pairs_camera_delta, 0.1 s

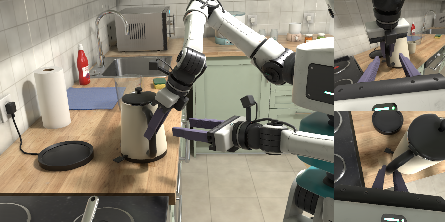R -46 64 1070, -43 75 50, 44 -32 84, 23. L 52 45 992, -75 -7 66, 65 -30 70, 64. Camera 572, -4 -93 -36

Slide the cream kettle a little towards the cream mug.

R: position x=-5 y=-1 z=+3 rotation rx=+1.2 ry=+1.7 rz=-0.3 grip=-23 | L: position x=+0 y=+0 z=+0
